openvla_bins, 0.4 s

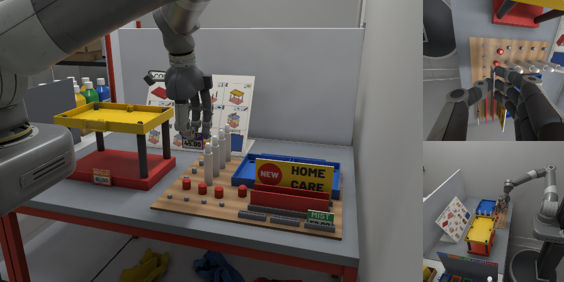R -49 -25 933, 9 85 52, 32 -51 80, 0, tips 0 -11 175, 30 9 178, 0 10 178, -30 10 177. Base. Camera 491, -1 -94 -33

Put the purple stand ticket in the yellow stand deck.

72 85 148 127 128 129 0 128 128 128 128 128 128 128 128 128 128 128 128 128 128 128
